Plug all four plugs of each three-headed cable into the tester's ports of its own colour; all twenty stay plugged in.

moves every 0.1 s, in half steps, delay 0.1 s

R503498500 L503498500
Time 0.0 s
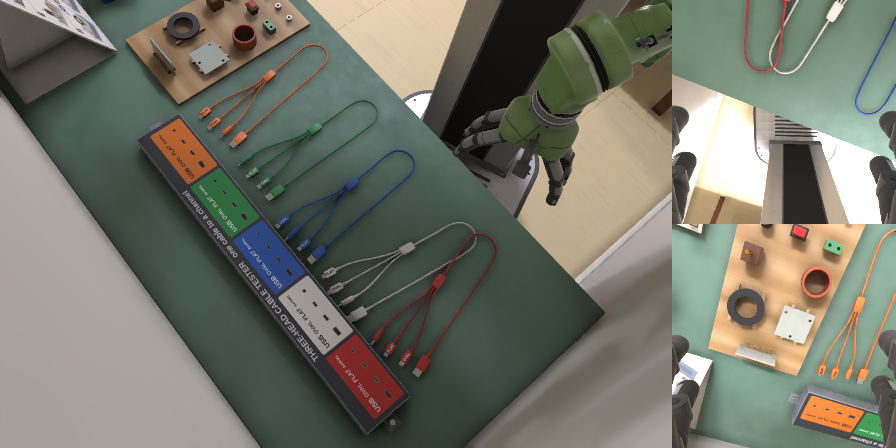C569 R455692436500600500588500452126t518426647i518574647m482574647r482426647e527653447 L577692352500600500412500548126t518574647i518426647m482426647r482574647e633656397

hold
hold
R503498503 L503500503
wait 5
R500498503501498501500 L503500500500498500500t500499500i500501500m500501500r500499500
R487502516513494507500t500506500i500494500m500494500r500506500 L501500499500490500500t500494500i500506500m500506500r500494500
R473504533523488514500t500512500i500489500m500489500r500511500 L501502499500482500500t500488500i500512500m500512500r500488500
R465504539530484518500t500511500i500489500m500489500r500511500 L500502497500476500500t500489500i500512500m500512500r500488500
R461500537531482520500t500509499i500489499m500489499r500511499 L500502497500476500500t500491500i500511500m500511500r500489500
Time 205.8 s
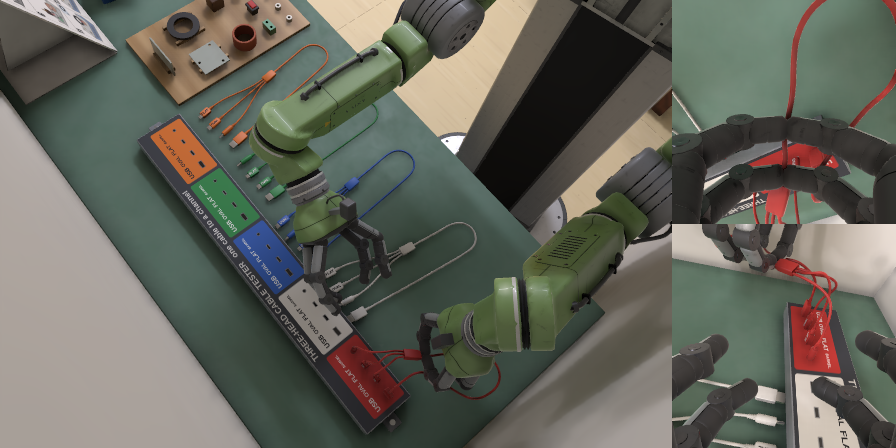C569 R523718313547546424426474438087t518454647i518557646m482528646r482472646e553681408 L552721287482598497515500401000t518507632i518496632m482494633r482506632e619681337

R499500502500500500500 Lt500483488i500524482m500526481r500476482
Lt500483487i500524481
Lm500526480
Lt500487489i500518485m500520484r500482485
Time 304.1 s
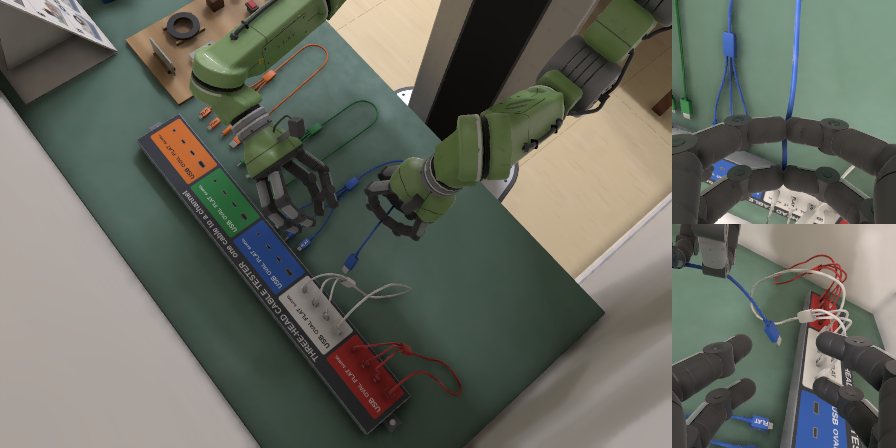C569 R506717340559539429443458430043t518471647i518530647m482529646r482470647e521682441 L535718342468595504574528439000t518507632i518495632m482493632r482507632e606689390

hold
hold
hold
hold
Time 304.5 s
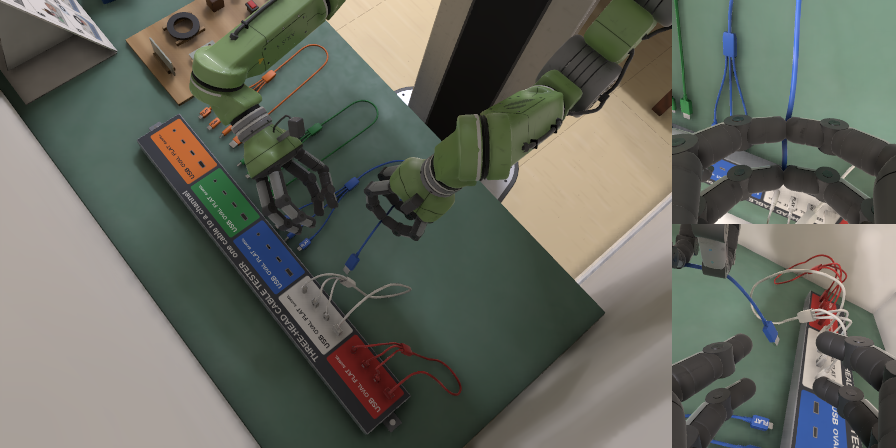C569 R506717340559539429443458430043t518471647i518530647m482529646r482470647e521682441 L535718342468595504574528439000t518507632i518495632m482493632r482507632e606689390

hold
hold
hold
R526512492486506499500
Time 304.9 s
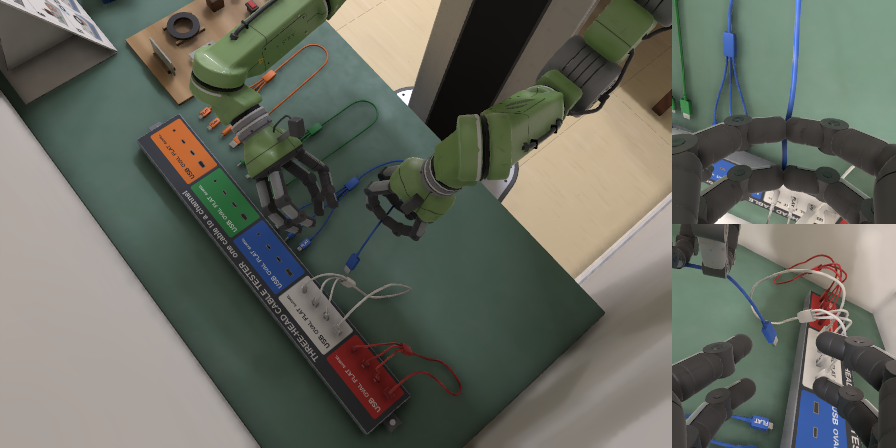C569 R506717340559539429443458430043t518471647i518530647m482529646r482470647e521682441 L535718342468595504574528439000t518507632i518495632m482493632r482507632e606689390

R551524481471512499500
R567534477464514501500
R562530476464514501500
R558528475466514500500
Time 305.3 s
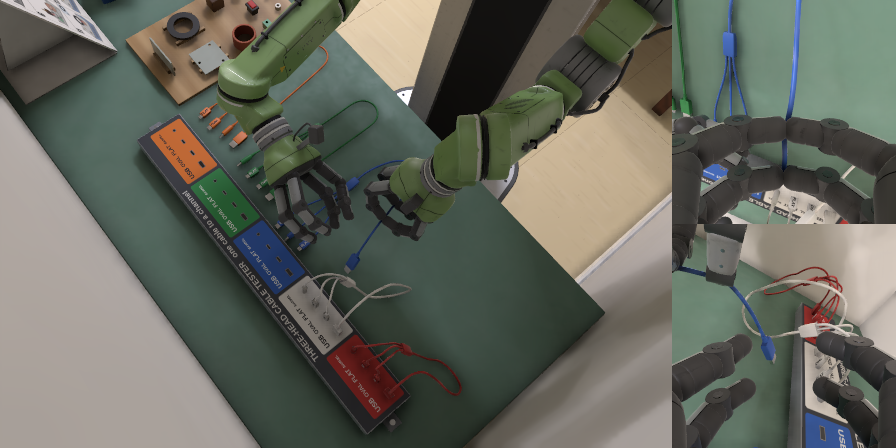C569 R515721336554524419439446443043t518471647i518530647m482529646r482470647e528688446 L535718342468595504574528439000t518507632i518495632m482493632r482507632e606689390

R550524472471512499500
R540516470480508500500
R527510470487506501500
R516502482493504500500
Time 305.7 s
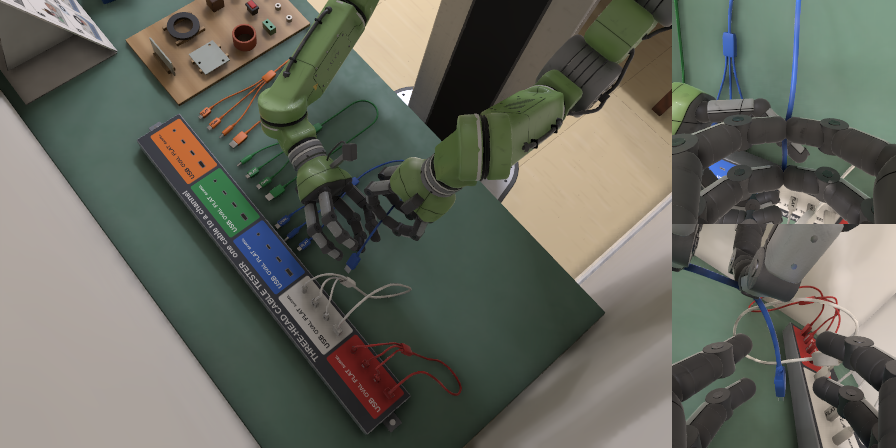C569 R524725330548509413435437458043t518471647i518530647m482529646r482470647e530691446 L535718342468595504574528439000t518507632i518495632m482493632r482507632e606689390

R508500493
hold
hold
hold
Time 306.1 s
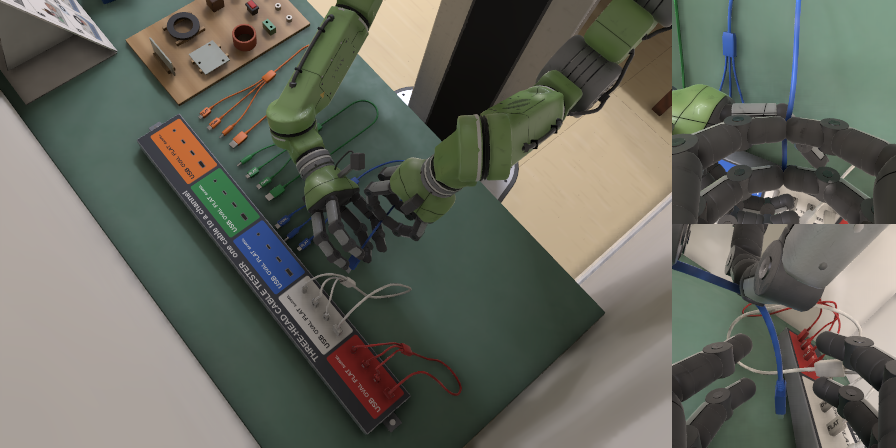C569 R526726328547507412434436460043t518471647i518530647m482529646r482470647e530691446 L535718342468595504574528439000t518507632i518495632m482493632r482507632e606689390

R500504500
R501508496
hold
hold
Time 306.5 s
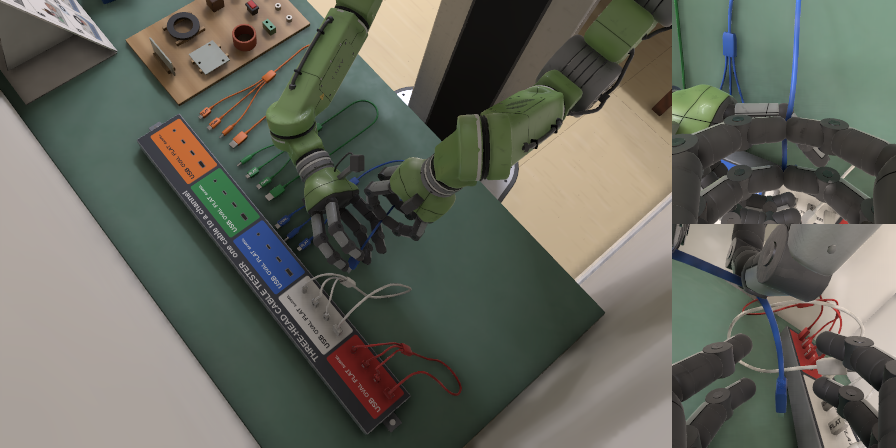C569 R526727327547507412434437460043t518471647i518530647m482529646r482470647e530692445 L535718342468595504574528439000t518507632i518495632m482493632r482507632e606689390

hold
R500498510
R499496514
R499498512
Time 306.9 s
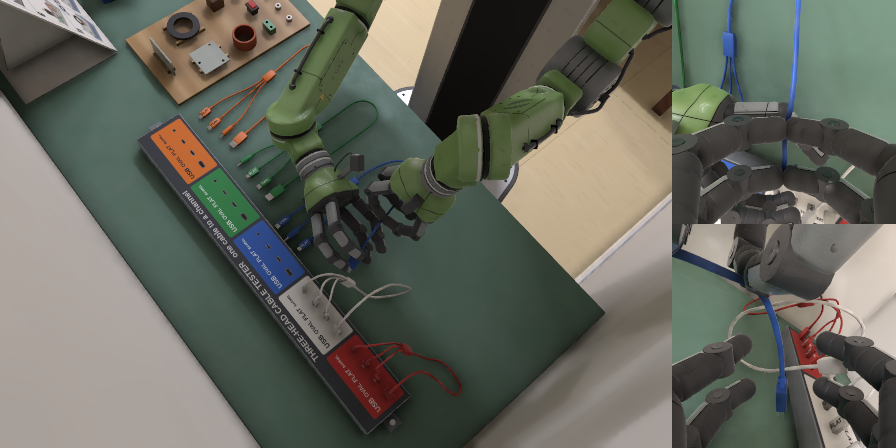C569 R525727328547507412434436460043t518471647i518530647m482529646r482470647e530692446 L535718342468595504574528439000t518507632i518495632m482493632r482507632e606689390

hold
hold
R502498501
Rt500509500i500491500m500490500r500508500
Rt500518500i500484501m500486502r500515501
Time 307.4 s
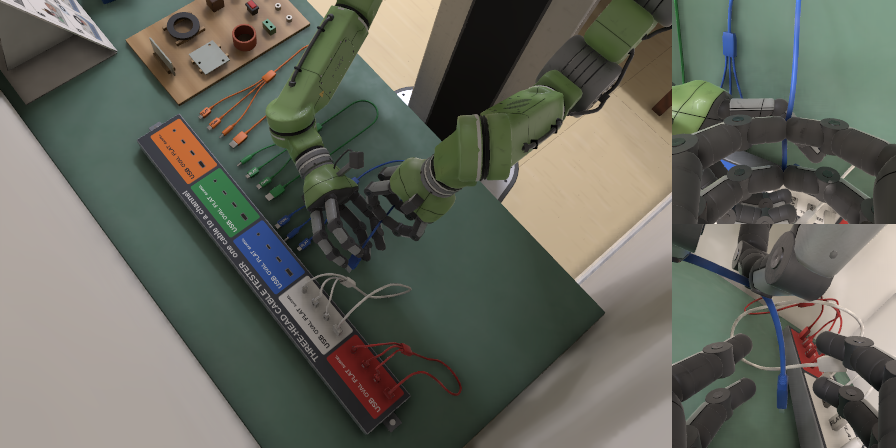C569 R525727329547507412434437460041t518472647i518529647m482528646r482471647e531692446 L535718342468595504574528439000t518507632i518495632m482493632r482507632e606689390

Ri500484500m500486501r500515501
Ri500488500m500485500r500516500
Ri500493499r500511499
hold
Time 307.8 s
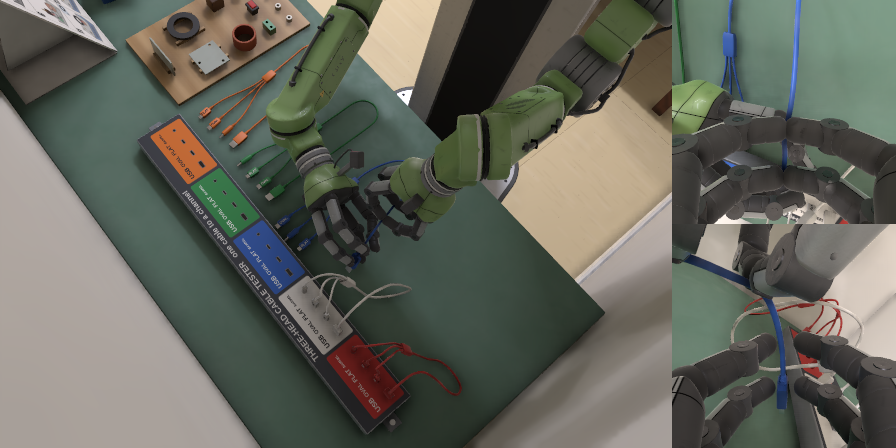C569 R525727329547507412434437460008t518489647i518513647m482511647r482489648e531692446 L535718342468595504574528439000t518507632i518495632m482493632r482507632e606689390

Rm500496499r500504499
Rm500494498r500506498
Rm500492496r500508496
Rm500490495r500510495
Rm500488494r500512494
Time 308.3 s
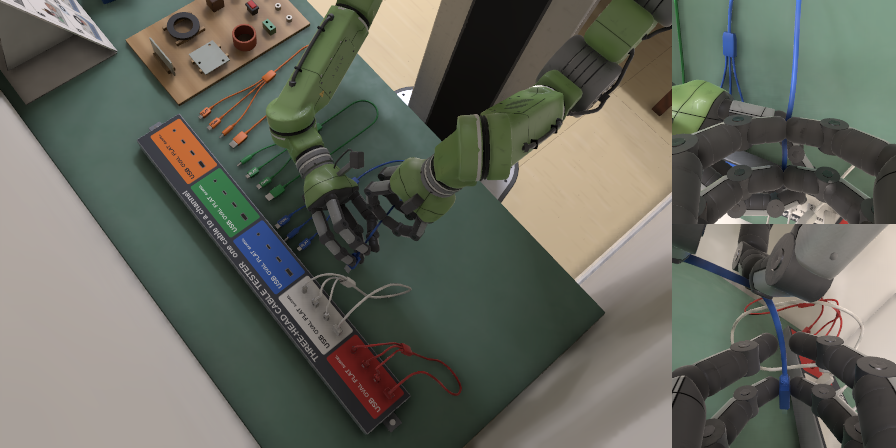C569 R525727329547507412434437460007t518489647i518512647m482510647r482490647e531692446 L535718342468595504574528439000t518507632i518495632m482493632r482507632e606689390

Rm500487494r500513493
Rm500485494r500514493
Rt500503500i500497500m500499500r500501500 Li500521484m500522484r500478484
Rt500505500i500495500r500500501 Lt500493492i500513489m500514489r500486489
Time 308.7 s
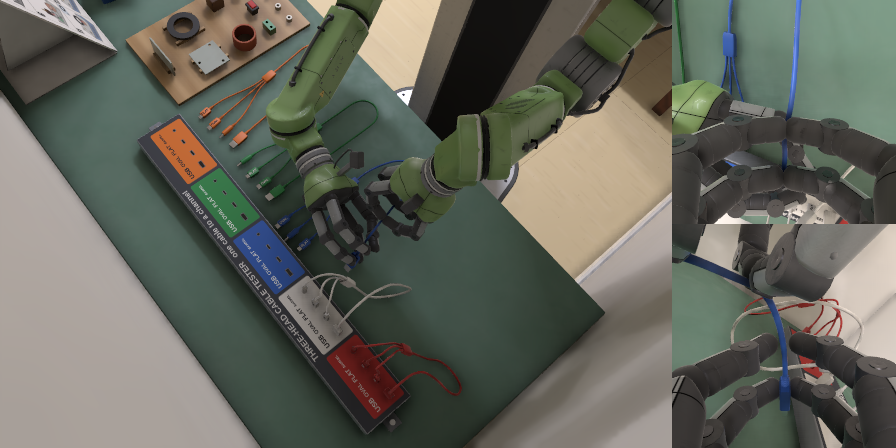C569 R525727329547507412434437460007t518489647i518511647m482510647r482491646e531692446 L535718342468595504574528439000t518507632i518495632m482493632r482507632e606689390

Ri500495500m500499500 Lt500506497i500495496m500497496r500503496
Rt500505500i500495500r500501499 Lt500516499i500483499m500484499r500515499
Rt500510495i500485492m500482492r500518491 Lt500518502i500480501m500482500r500518500
Rt500526484i500464475m500460474r500540474 Li500483502
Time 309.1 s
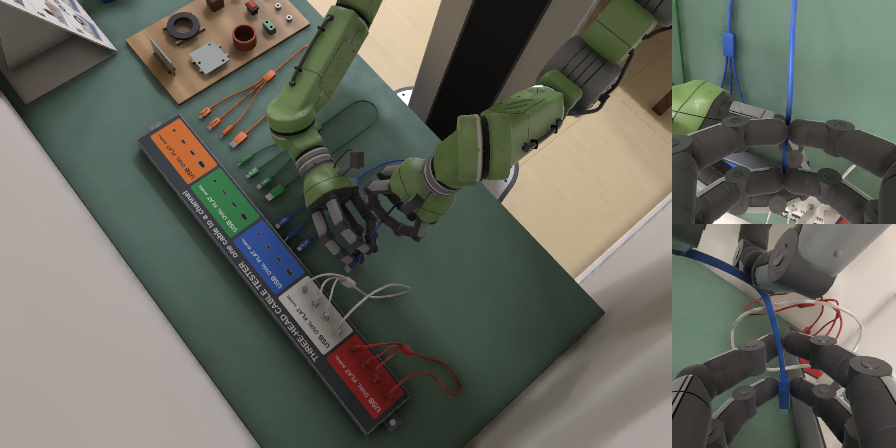C569 R525727329547507412434437460000t518494647i518507647m482511647r482489647e531692446 L535718342468595504574528439013t518516630i518487629m482487629r482513630e606689390

Rt500538469i500450451m500447450r500553451 Lt500505500i500493500m500493500r500507500
Rt501540465i500449444m500445442r500555443 Lt500500499i500498500m500498500r500502500
hold
Rt501536468i500451448m500447446r500553447
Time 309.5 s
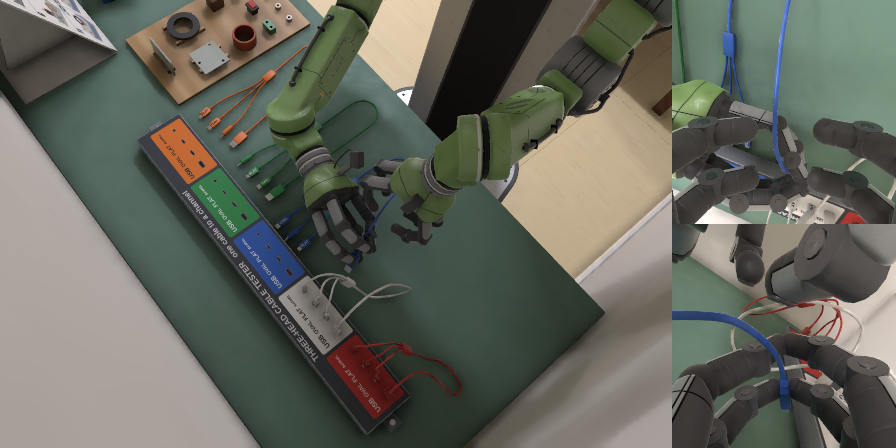C569 R525727329547507412434436460000t519497645i518505645m482508646r482492646e531692446 L535718342468595504574528439033t518524631i518476630m482476631r482524631e606689390

Rt500532474i500454458m500450456r500549457 L500492503
Rt500538467i500449445m500446443r500554444 L501456506
R500498503 L503422517499502494500
R492498507504500498500 L508430550496508485500
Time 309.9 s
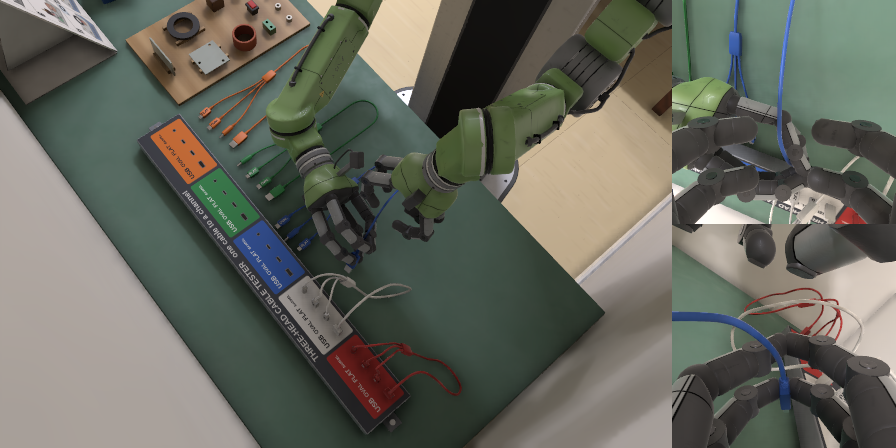C569 R525727329547507412434437460000t519497644i518506645m482508646r482492646e531692446 L536710343469595504575527439032t518524630i518476631m482476631r482524631e605686388

R485498514508500496500 L510466584496512475500
R480496517509498494500e499500502 L508504600495514469500e519444539
R479496519510498493500 L502528598494514471500
R476496519508498493500e497500500 L489558579495512476500e507478520
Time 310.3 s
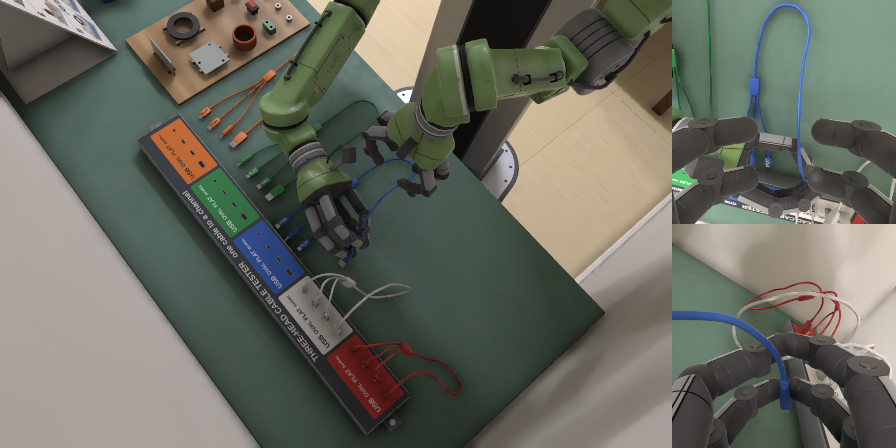C569 R521726332548511413432442456000t519497644i518506645m482508646r482492646e530691447 L537709362488599502572510432032t518524630i518476631m482476631r482524631e607677395

R475500521509500494500 L477582555497508483500
R471498519506500495500 L470594545499506487500
R473498520505500496500 L472590539500504490500
R485498514 L481558526499502494500
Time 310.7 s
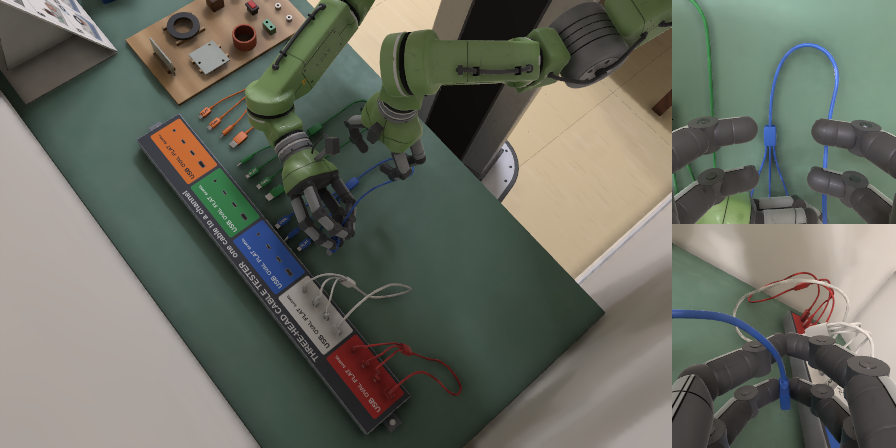C569 R516726336548513413430447453000t519497644i518506645m482508646r482492646e529691448 L532727372500600500569500428032t518524630i518476631m482476631r482524631e604681396

hold
L500500503
hold
hold
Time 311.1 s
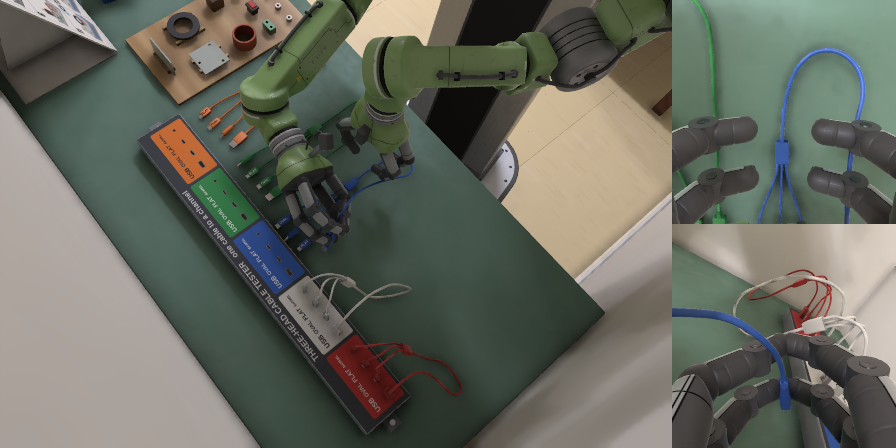C569 R515726337548514414430447452000t519497644i518506645m482508646r482492646e529691448 L531729373500600500569500428032t518524630i518476631m482476631r482524631e603682396

hold
R500498500 L500500500
R500498500 L500500500
R500498500
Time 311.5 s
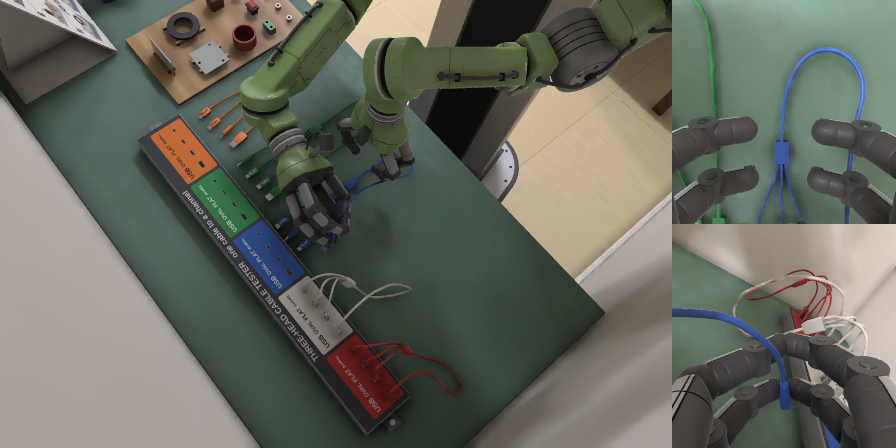C569 R515726336548514414430447452000t519497644i518506645m482508646r482492646e529691448 L531729373500600500569500428032t518524630i518476631m482476631r482524631e603682396

hold
hold
L502530501
L500558500
L500566500
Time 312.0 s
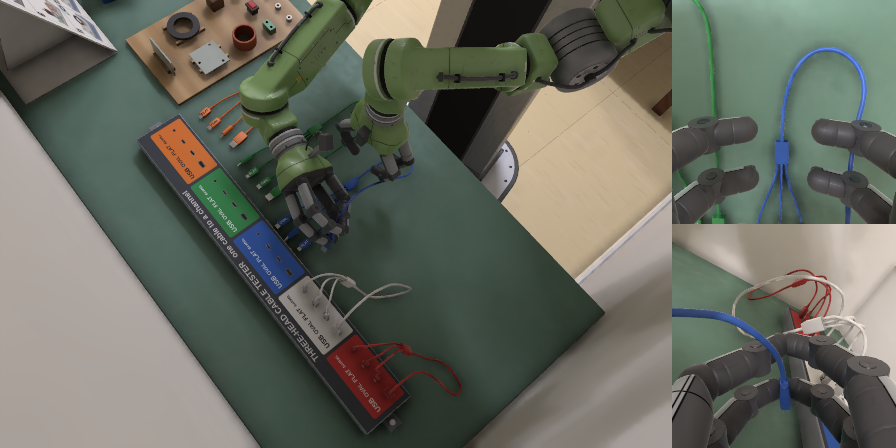C569 R515726336548514414430447452000t519497644i518506645m482508646r482492646e529691448 L531734373500600500569500428032t518524630i518476631m482476631r482524631e603684396

L499554502
L500542503
L503530502
L503516502
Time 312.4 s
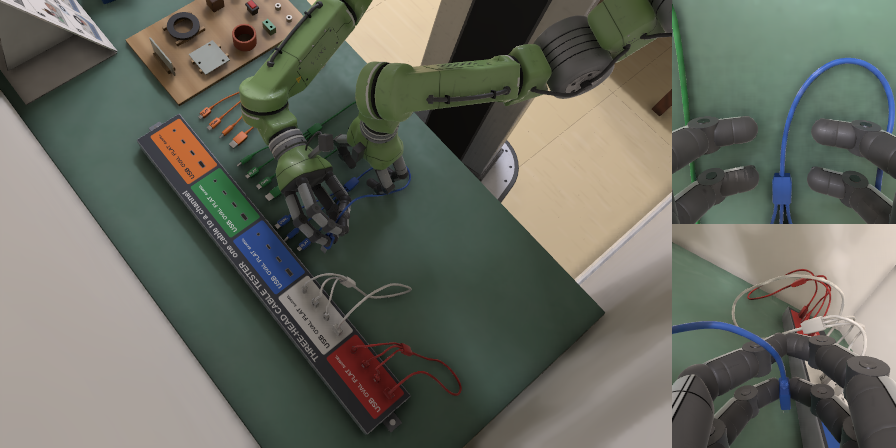C569 R515726336548514414430447452000t519497644i518506645m482508646r482492646e529691448 L531744373500600500569500428032t518524630i518476631m482476631r482524631e604687396

L502506501
hold
hold
Lt500494500i500505500m500505500r500495500
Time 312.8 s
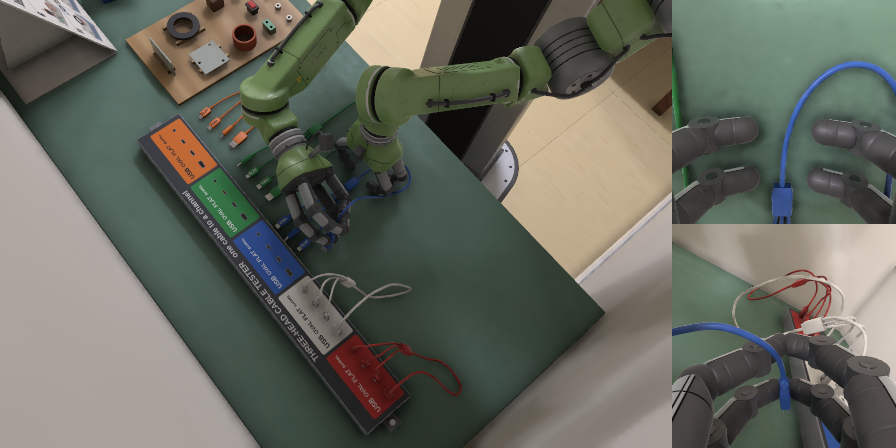C569 R515726336548514414430447452000t519497644i518506645m482508646r482492646e529691448 L531745373500600500569500428032t518524630i518476630m482476630r482524630e604688396

hold
hold
Li500504500m500505500r500496500
Lt500499501i500504501r500496501
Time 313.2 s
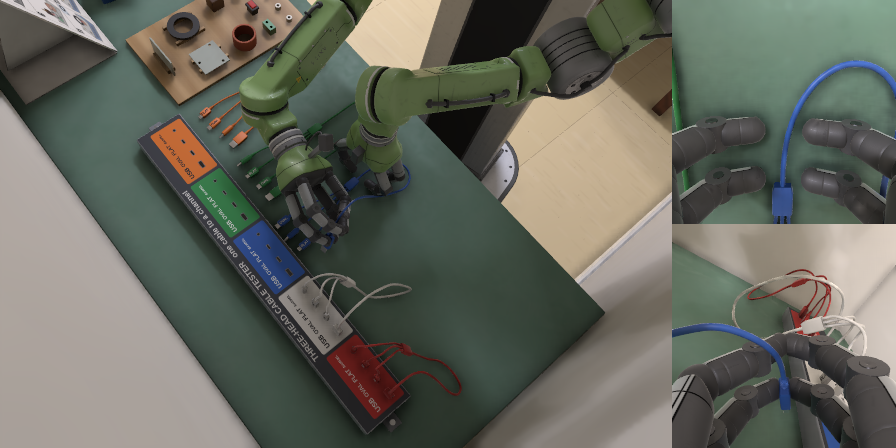C569 R515726336548514414430447452000t519497644i518506645m482508646r482492646e529691448 L530745373500600500569500428021t518518630i518481630m482481630r482519630e604688396

Lt500498501i500504501m500504501r500496501
Lt500497501i500504501m500504501r500496501
Lt500497500i500505500m500505500r500495500
Lt500496500i500505500m500505500r500495500
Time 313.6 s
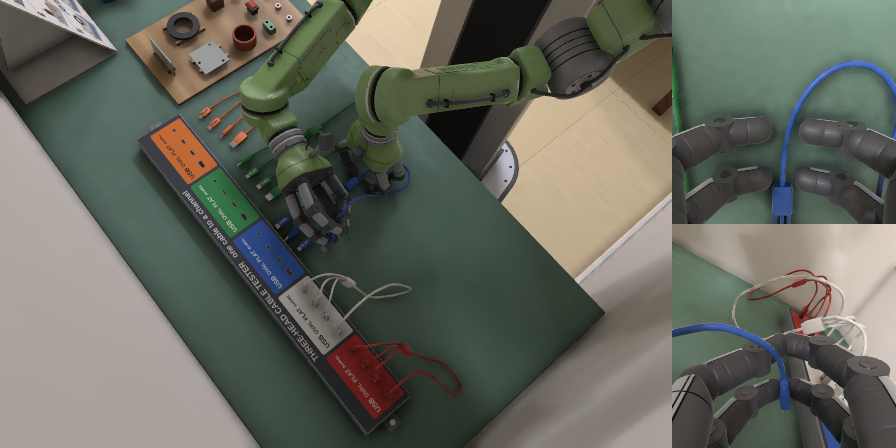C569 R515726336548514414430447452000t519497644i518506645m482508646r482492646e529691448 L530745373500600500569500428014t518515631i518486631m482486631r482514631e604688396

Lt500496500i500505500m500505500r500495500
Li500505500m500505500r500495500
Lt500497500i500505500m500505500r500495500
Lt500496500i500505500m500505500r500495500
